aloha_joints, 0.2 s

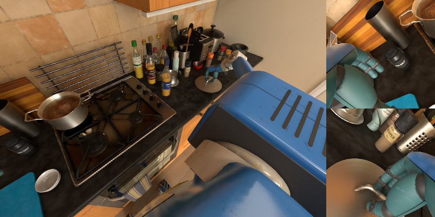R joints 8 66 16 41 87 -62 -54, 433 -762 38, 0 0 -100, 100 -3 0, 14, tips 15 31 124, 21 62 125, 4 59 125. L joints 79 85 -81 128 56 -70 85, 533 258 193, 0 0 -100, -97 -26 -1, 72, tips 15 -3 125, 21 -91 125, 4 -90 125. Torso joints 719. Base. Camera 111 -53 589, 48 -42 -77, -66 -75 0
[1.372, 1.476, -1.412, 2.228, 0.977, -1.216, 1.489, 0.75, 0.015, -0.003, 0.125, 0.021, -0.091, 0.125, 0.004, -0.090, 0.125, 0.133, 1.158, 0.280, 0.718, 1.510, -1.086, -0.938, 0.15, 0.015, 0.031, 0.124, 0.021, 0.062, 0.125, 0.004, 0.059, 0.125, 0.719, 0.000, 0.000, 0.000]

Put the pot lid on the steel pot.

[1.372, 1.476, -1.412, 2.229, 0.977, -1.217, 1.489, 0.75, 0.015, -0.003, 0.125, 0.021, -0.091, 0.126, 0.004, -0.090, 0.125, 0.132, 1.158, 0.280, 0.718, 1.510, -1.086, -0.937, 0.11, 0.015, 0.034, 0.124, 0.021, 0.065, 0.125, 0.004, 0.055, 0.125, 0.719, 0.000, 0.000, 0.000]
